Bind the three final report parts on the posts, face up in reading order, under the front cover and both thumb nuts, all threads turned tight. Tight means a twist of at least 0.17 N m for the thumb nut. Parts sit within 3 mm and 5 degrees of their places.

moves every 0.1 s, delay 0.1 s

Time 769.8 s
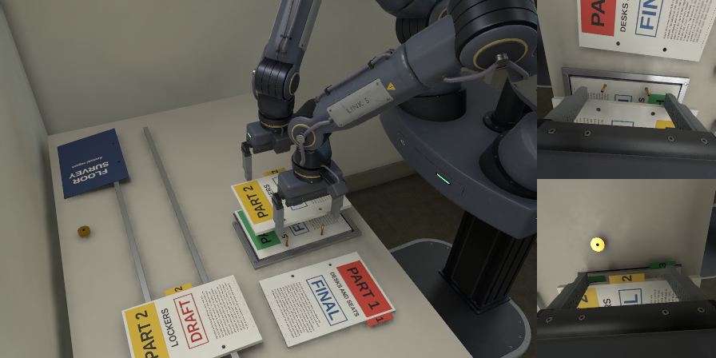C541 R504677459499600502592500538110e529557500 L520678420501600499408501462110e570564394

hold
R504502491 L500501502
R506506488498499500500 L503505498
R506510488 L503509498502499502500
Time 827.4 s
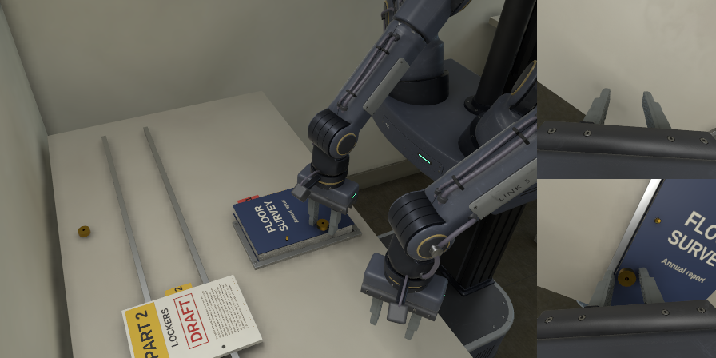C541 R529687426500600500418500558036e575572457 L551677362500600501411500546046e607565373

hold
hold
R500499501500475500500
R500499501500451500500
R500499501500441500500
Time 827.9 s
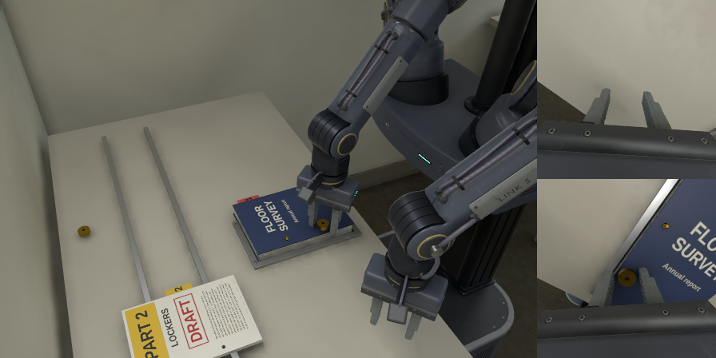C541 R529687426500600500407500537036e574572458 L551677362500600501411500546046e607565373

R500499501500439500500
R500499501500440500500
R500499501500440500500
R501499501500440500500
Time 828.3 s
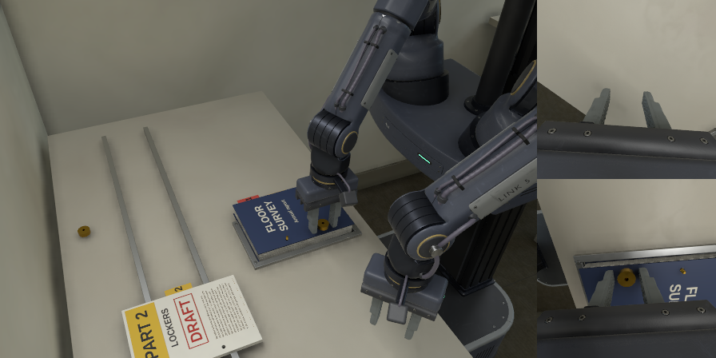C541 R529687426500600500413500451036e564568462 L550677362500600501411500546046e607565373

R501499501500440500500
R500499501500439500500
R500499502500440499500
R500499502500441500500
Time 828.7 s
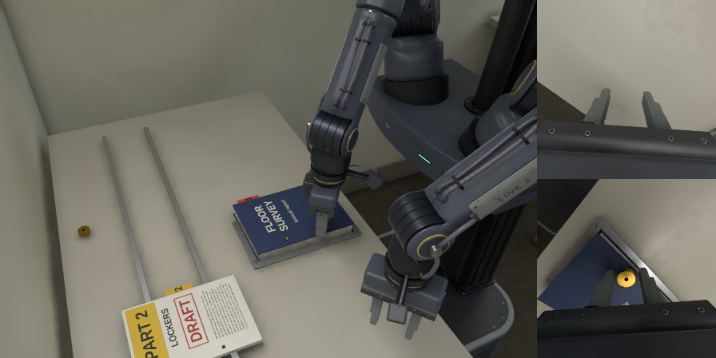C541 R529687426500600500483500401036e555566467 L550677362500600501411500546046e607565373

R500499501500439500500
R501500501500441500500
R500500501500441500500
R500499501500439500500
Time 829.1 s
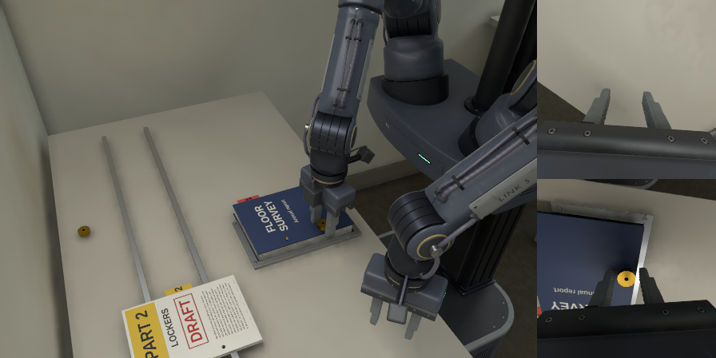C541 R529687426500600500566500425036e546566472 L550677362500600501411500546046e607565373

R500499501500439500500
R501499501500440500500
R501499501500441501500
R500499501500439501500
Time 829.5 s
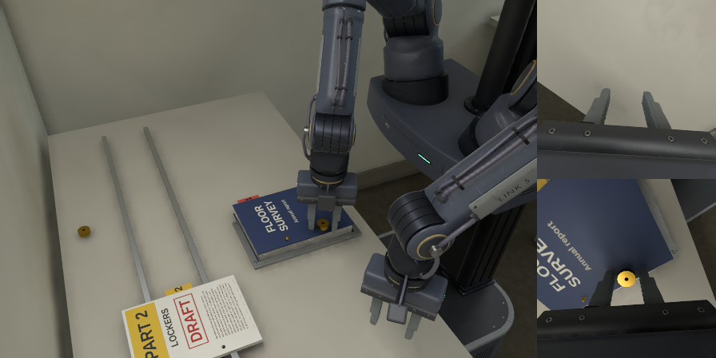C541 R529686426500600500600500504036e537568477 L550677362500600501411500546046e607565373

R500500501500439500500
R500500501500440500500
R501499501500440500500
R501499501500440500500
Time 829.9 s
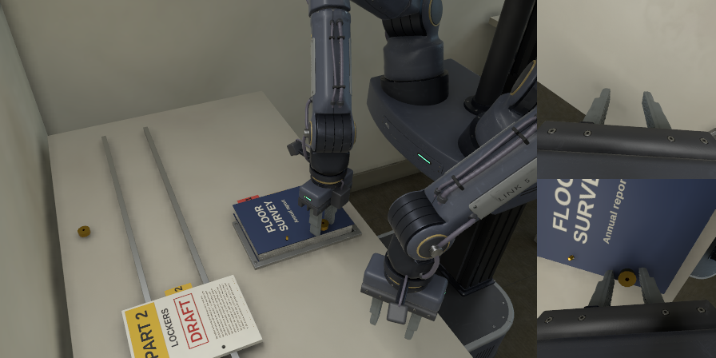C541 R529686426500600500560500580036e529572482 L550677362500600501411500546046e607565373

R500500501500440500500
R500500502500440500500
R501499501500439501500
R501499501500441501500
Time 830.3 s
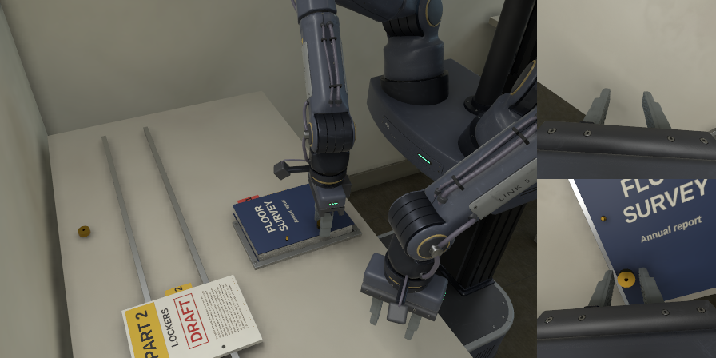C541 R528686426500600500475500597036e522577486 L550677362500600501411500546046e607565373

R501500501500439500500
R500500501500439500500
R500499501500442500492
R501499501500456500500
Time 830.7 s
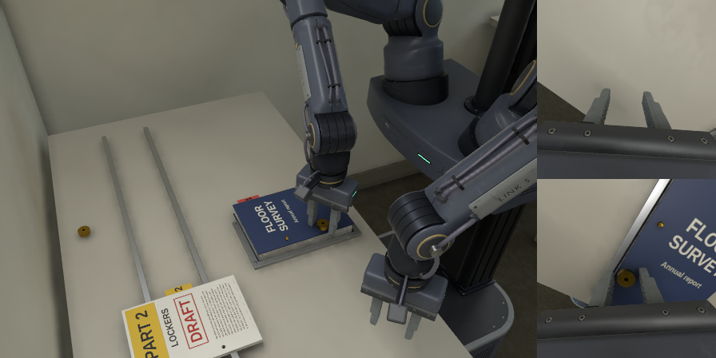C541 R529687426500600500409500542036e517582489 L550677362500600501411500546046e607565373

R500500501500473500500
R501499501500487500500
R500499501500496500492e497505502
hold
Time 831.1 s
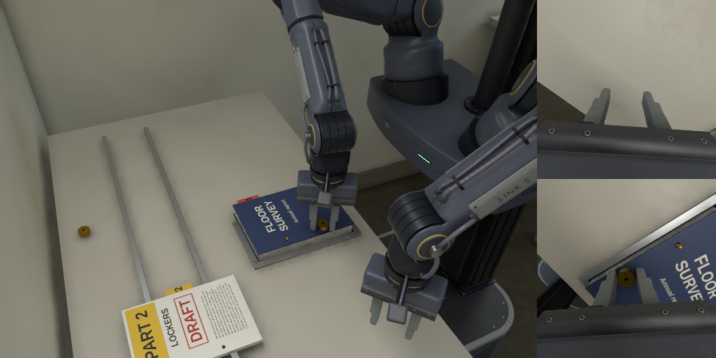C541 R529686426500600500400500507025e515585491 L550677362500600501411500546046e607565373

R500499501500500500492
hold
hold
R500499501499525500500
R500500501499550500500
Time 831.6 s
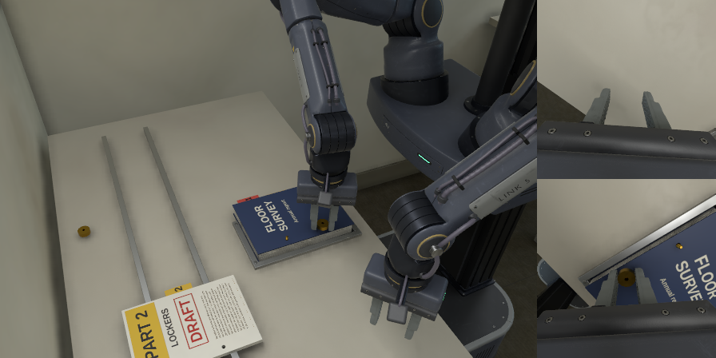C541 R529686426500600500400500507024e514586491 L550677362500600501411500546046e607565373

R500500501500559500500
R501500501500559500500
R501500501500560500500
R501500501500561500500
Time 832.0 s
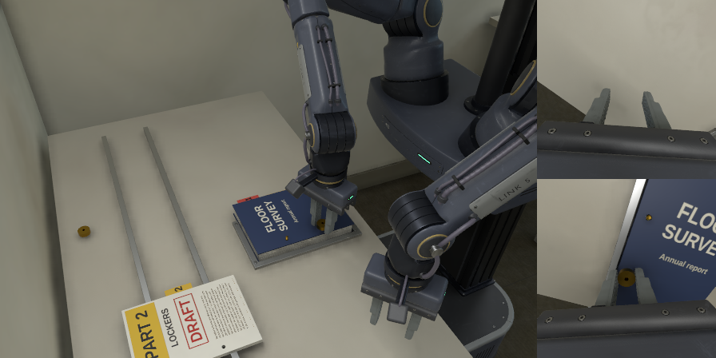C541 R529687426500600500435500576024e518581488 L551677362500600501411500546046e607565373

R501500501500560500500
R501500501500561500500
R501500501500560500500
R501500501500561500500
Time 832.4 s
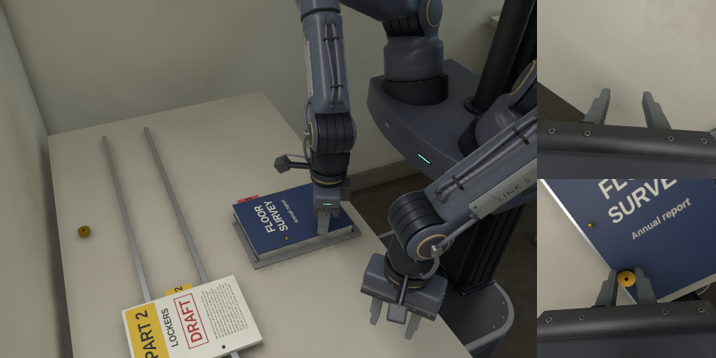C541 R529687426500600500518500598024e524575485 L550677362500600501411500546046e607565373

R501500501500561500500
R501500501500560500500
R501500501500560500500
R501500501500560500500
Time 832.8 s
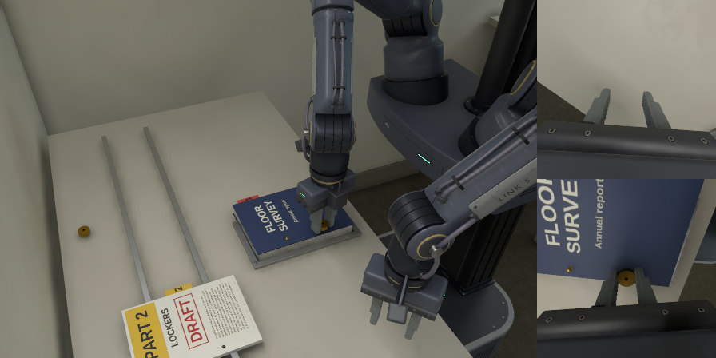C541 R529687426500600500588500548024e531571480 L550677362500600501411500546046e607565373

R501500501500560500500
R501500501500560500500
R501500501500561500500
R501500501500561500500
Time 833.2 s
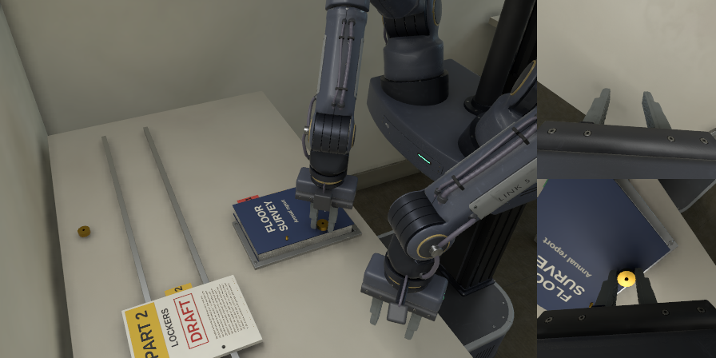C541 R529687426500600500593500462024e540567475 L550677362500600501411500546046e607565373

R501500501500559500500
R501500501500560500500
R501500501500560500500
R501500501500559500500
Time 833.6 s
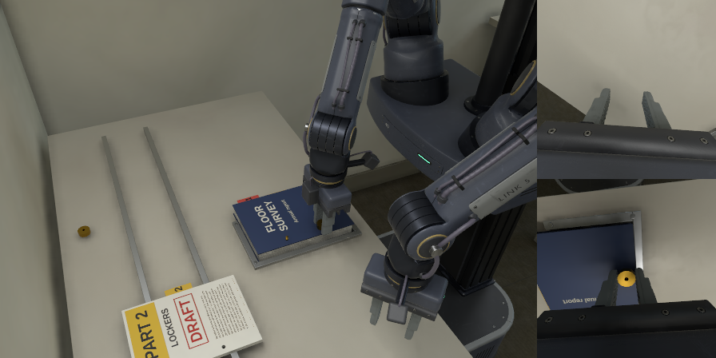C541 R529687426500600500527500404024e549566470 L550677362500600501411500546046e607565373

R501500501500561500500
R501500502500559500500
R501500502500559500500
R501500502500559500500
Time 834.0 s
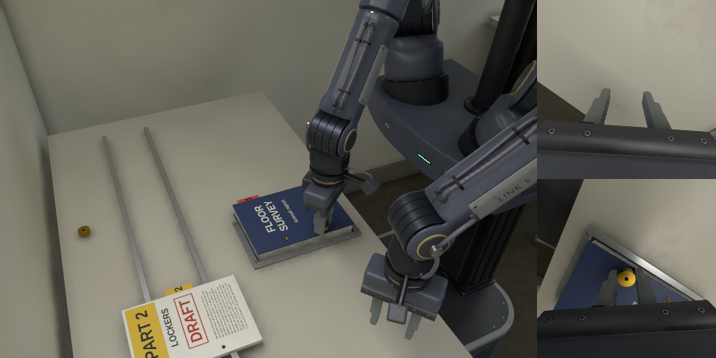C541 R529687426500600500442500418024e558566465 L550677362500600501411500546046e607565373

R501500502500561500500
R501500502500561500500
R501500502500560500500
R501500502501557500511
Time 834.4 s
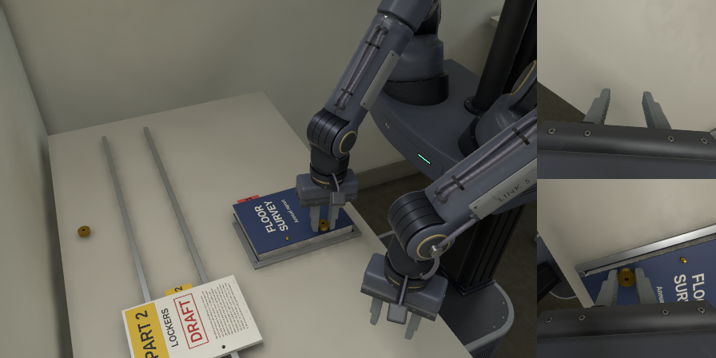C541 R529687426500600499400500493024e568569461 L551677362500600501411500546046e607565373

R501500501501543500500
R501500501500528500500
R501500501500513500500
hold
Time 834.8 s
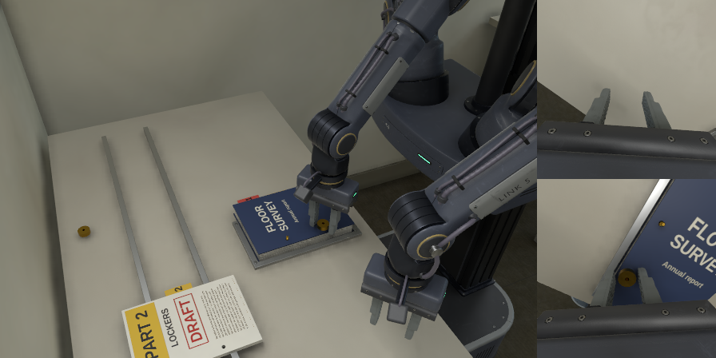C541 R529687426500600500416500555035e575572457 L551677362500600501411500546046e607565373

hold
hold
hold
R500499501500475500500
R500499501500450500500
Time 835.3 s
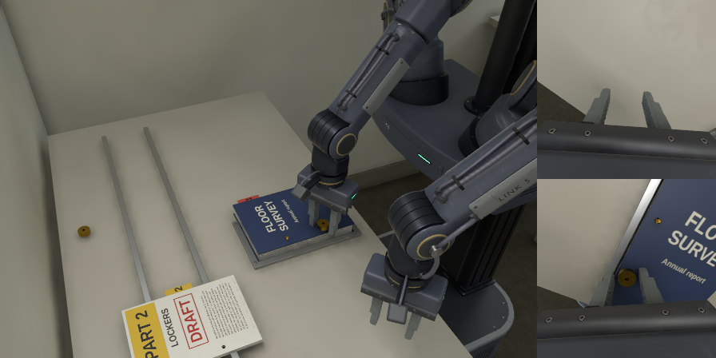C541 R529687426500600500418500558035e575573457 L550677362500600501411500546046e607565373

R500499501499440500500
R500499501499441500500
R500499501500440500500
R500499501500439500500
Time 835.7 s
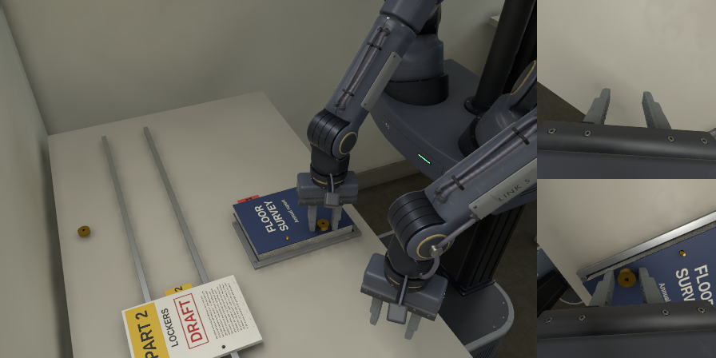C541 R529687426500600500400500494035e567569461 L550677362500600501411500546046e607565373

R500499501500439500500
R500499501500440500500
R500499501500440500500
R500499501500440500500
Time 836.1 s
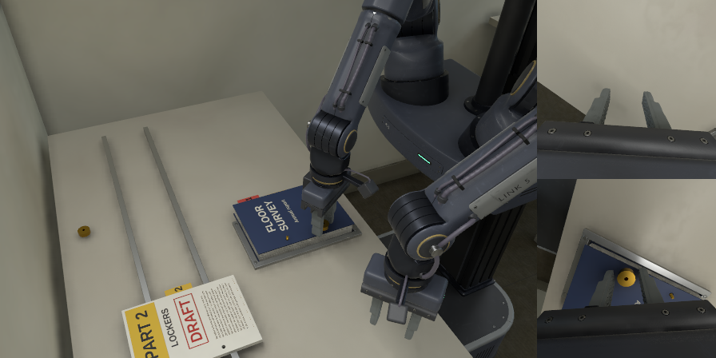C541 R529687426500600500452500412035e557566466 L550677362500600501411500546046e607565373

R501500502500439500500e474500513
R501499501500441500500
R500499501500440500500
R500499501500441500500
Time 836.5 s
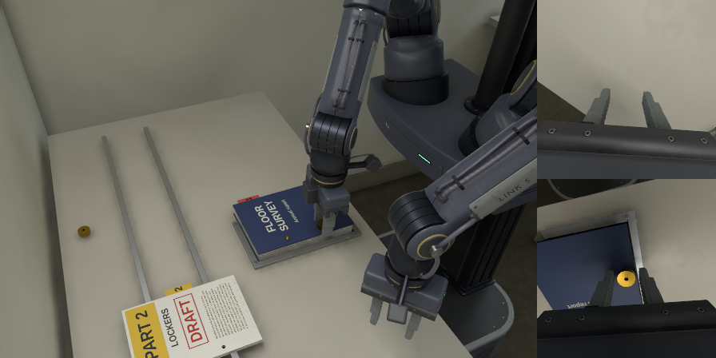C541 R529687426500600500539500408035e547566471 L550677362500600501411500546046e607565373

R500499501500440500500
R500499501500441500500
R501500501500440500500
R501500501500440500500
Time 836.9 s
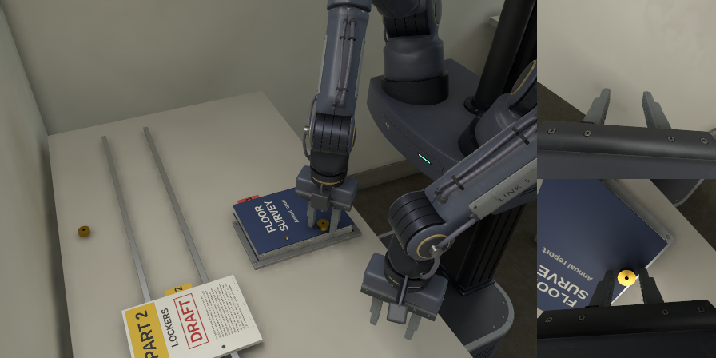C541 R529687426500600500596500471035e538568476 L550677362500600501411500546046e607565373

R501499502500440500500
R500499501500439500500
R500500501500441500500
R500500501500440500500
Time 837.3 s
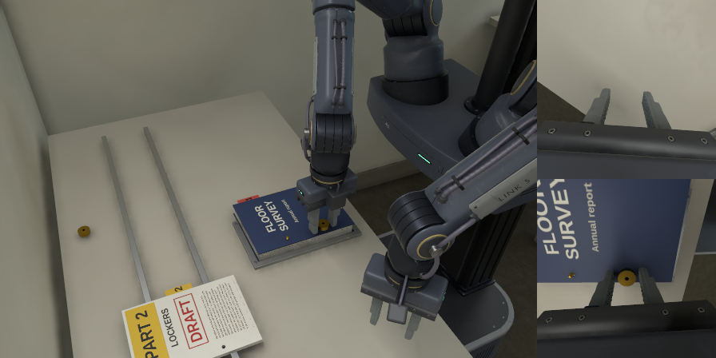C541 R529687426500600500588500547035e530571481 L550677362500600501411500546046e607565373

R501499501500441500500
R501499501500439500500
R500500501500440500500
R500500501500439500500
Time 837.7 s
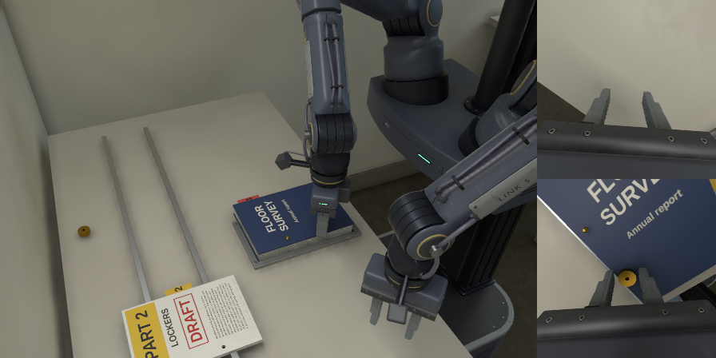C541 R529687426500600500519500598035e523576485 L550677362500600501411500546046e607565373

R501499501499440500500
R501499501499441500500
R500500502500440501500
R500500501500442501492
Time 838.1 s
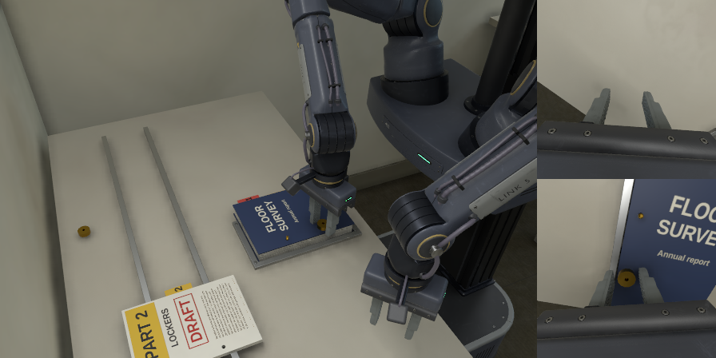C541 R529687426500600500428501569035e518581489 L550677362500600501411500546046e607565373

R501499501500456500500
R500499502500473500500
R500499501500487500500
R500500501500496500492
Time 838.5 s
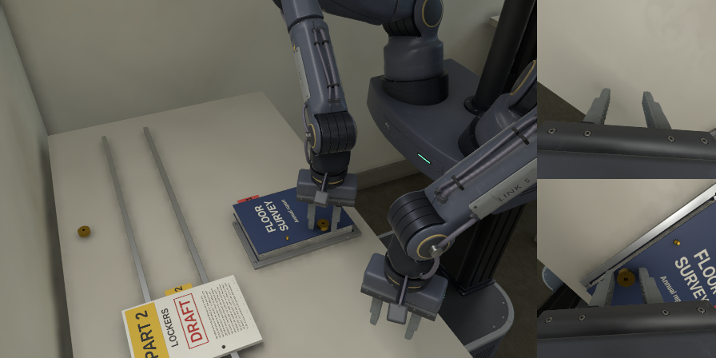C541 R529687426500600500401500511031e515585491 L550677362500600501411500546046e607565373

R501500501500500500492
R500500501500500500492
hold
R500500501500500500492
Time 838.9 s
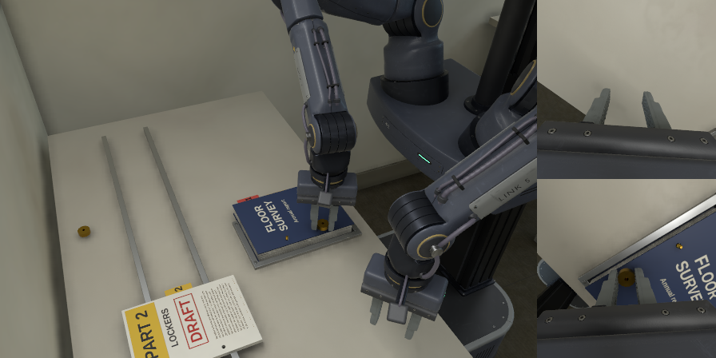C541 R529687426500600500400500507023e515585491 L551677362500600501411500546046e607565373

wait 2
R500500501500524500500e501499499
R500500501499547500500
R500500501499557500500
R501500501500557500500
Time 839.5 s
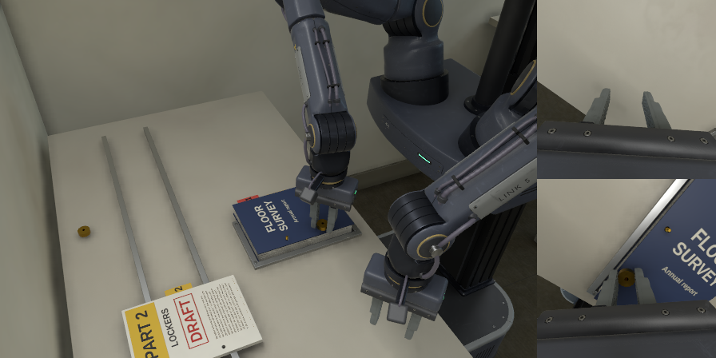C541 R529687426500600500413500549022e516584490 L550677362500600501411500546046e607565373

R501500501500557500500
R501500501500558500500
R501500501500557500500
R501500501500557500500
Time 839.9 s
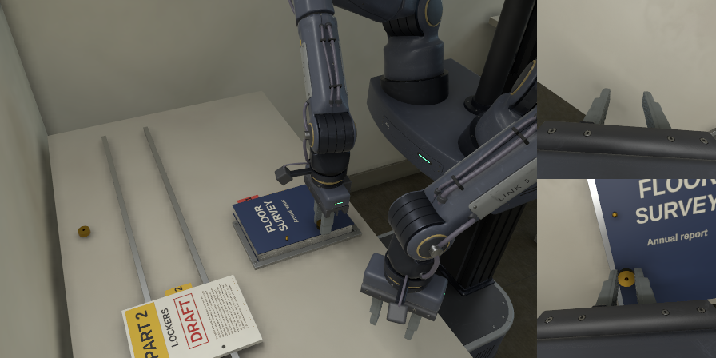C541 R529687426500600500479500598022e520578487 L550677362500600501411500546046e607565373

R501500501499557500500
R501500501499557500500
R501500501500557500500
R501500501500557500500
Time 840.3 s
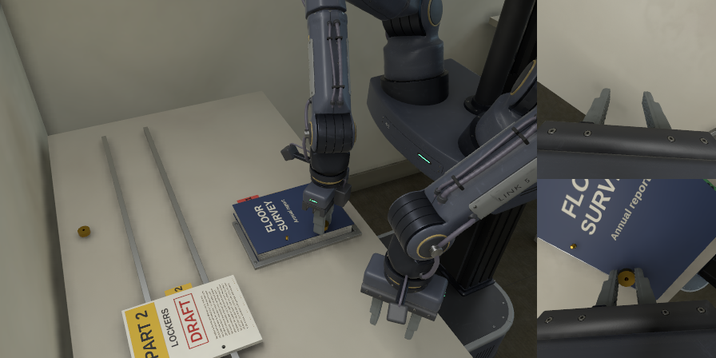C541 R529687427500600500550500586022e526573483 L550677362500600501411500546046e607565373

R501500501500557500500
R501500501500557500500
R501500501500557500500
R501500501500558500500
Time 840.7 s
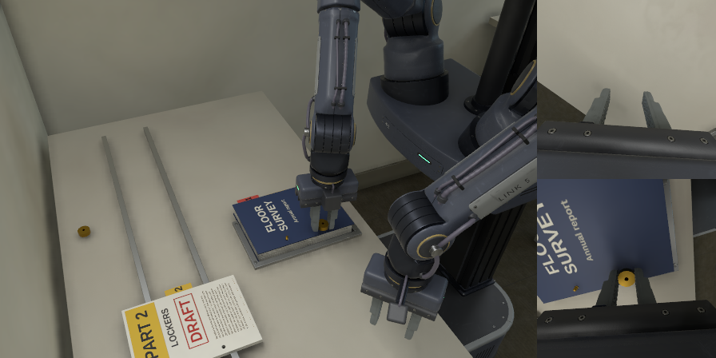C541 R529687427500600500600500510022e534569479 L550677362500600501411500546046e607565373

R501500501500558500500
R501500501500557500500
R501500501500557500500
R501500501500557500500
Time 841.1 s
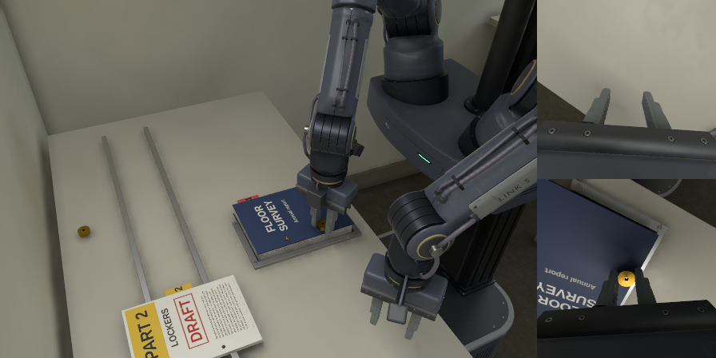C541 R529687427500600500572500431022e542567474 L550677362500600501411500546046e607565373

R501500501500557500500
R501500501500556500500
R501500501500556500500
R501500501500557500500
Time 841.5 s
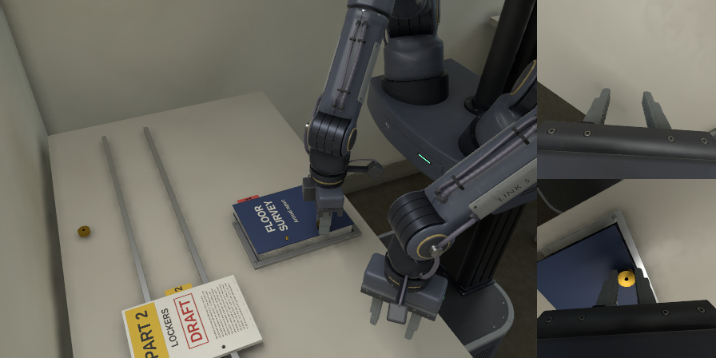C541 R529687426500600500496500400022e551566469 L550677362500600501411500546046e607565373

R501500501500557500500
R501500501500555500500
R501500501500542501500
R501500501500527501500
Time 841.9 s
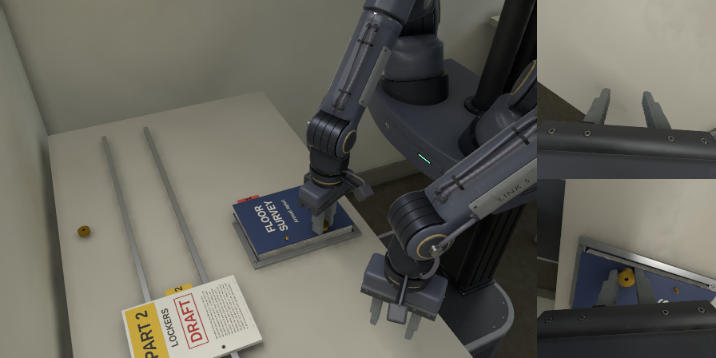C541 R529687426500600500425500434022e559567465 L550677362500600501411500546046e607565373

R501500501500514500500
hold
hold
R500500502500515500500
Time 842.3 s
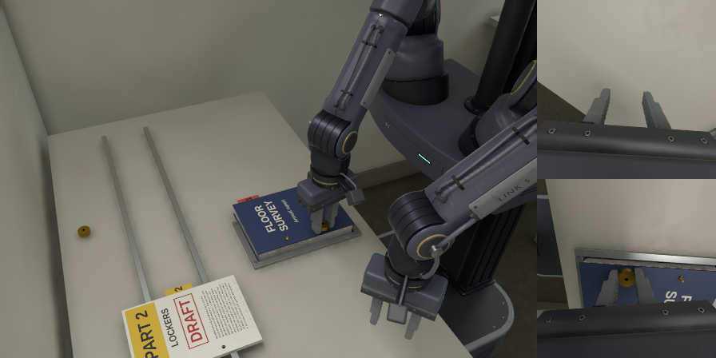C541 R529687426500600500415500447022e562567463 L550677362500600501411500546046e607565373

R501500502500527500500
R501500502500521500500
hold
hold
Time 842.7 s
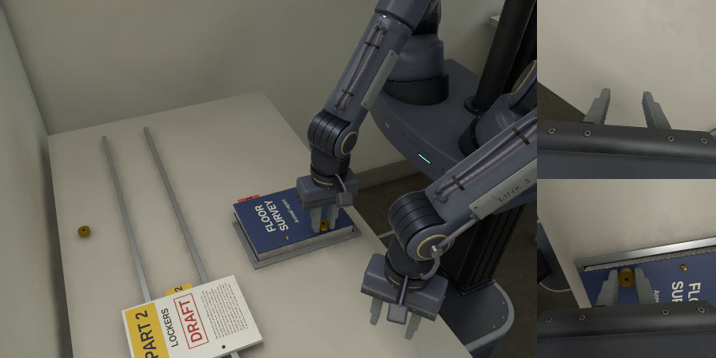C541 R529687426500600500405500470022e565568462 L551677362500600501411500546046e607565373

R500500501500509500500
R500500501500515500500
R500500501500511500500
hold
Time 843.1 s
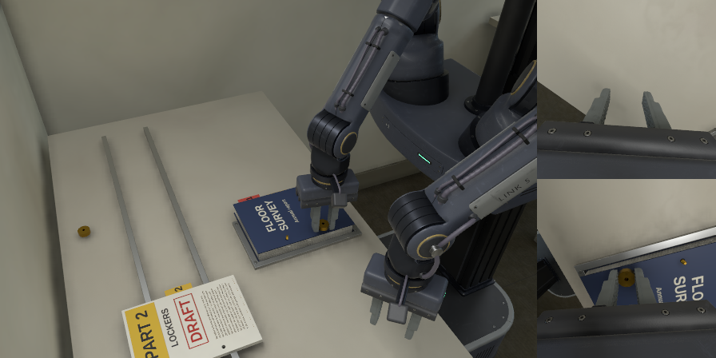C541 R529687426500600500402500482022e566568461 L551677362500600501411500546046e607565373

R500500501499502500500
hold
hold
R500500502500507500500
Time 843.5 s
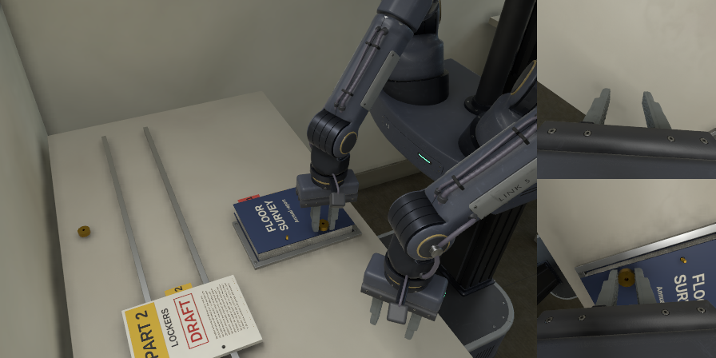C541 R529687426500600500401500483022e566568461 L550677362500600501411500546046e607565373

R500500502500512500500
R501500501500510500500
R501500501500505500500
hold
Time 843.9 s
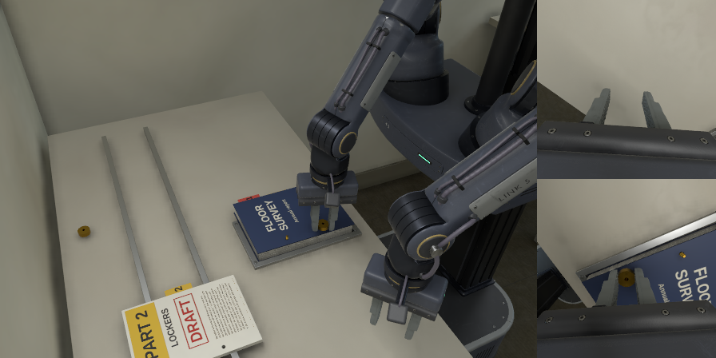C541 R529687426500600500400500493023e567569461 L550677362500600501411500546046e607565373

hold
R501500501500502500522
hold
hold
hold
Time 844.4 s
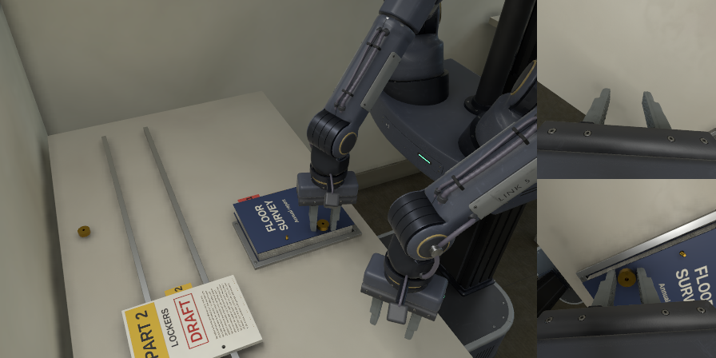C541 R529687426500600500400500494029e567569461 L550677362500600501411500546046e607565373

R500499501
hold
R500496501
R500490501
R501484501
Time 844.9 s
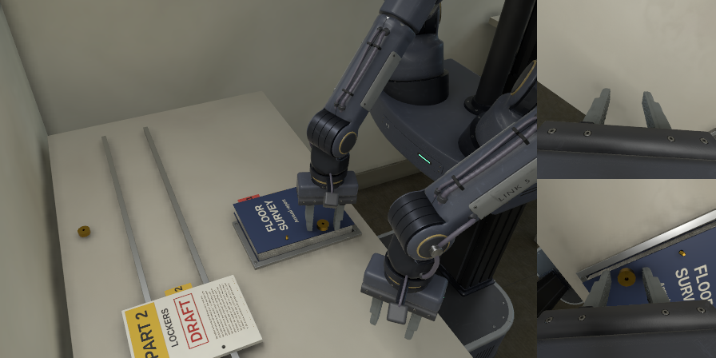C541 R529686426500600500400500495045e568569461 L550677362500600501411500546046e607565373

R501480502
R500482502
R500490501
hold
